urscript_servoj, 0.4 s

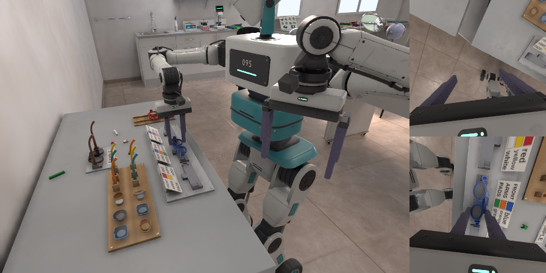R joints 86 42 -90 120 -93 89 1, 371 -145 49, -1 0 -100, 97 -22 -1, 44. L joints 138 81 -111 122 -70 109 -116, 320 370 219, 0 0 -100, 38 -93 0, 128. Torso joints 366. Base. Camera 719 649 534, -45 -75 -48, -85 53 -3
servoj([1.5074, 0.7347, -1.5786, 2.1019, -1.6284, 1.5553, 0.0219]) # right
rq_move(167) # right
servoj([2.4134, 1.4211, -1.9389, 2.1225, -1.2178, 1.9020, -2.0171]) # left
rq_move(0) # left
set_torso([0.366])
set_base([0.000, 0.000, 0.0000])

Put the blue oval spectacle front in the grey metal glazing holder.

servoj([1.4877, 0.7458, -1.5871, 2.1009, -1.6518, 1.5326, 0.0106]) # right
rq_move(169) # right
set_base([0.000, 0.000, -0.0001])
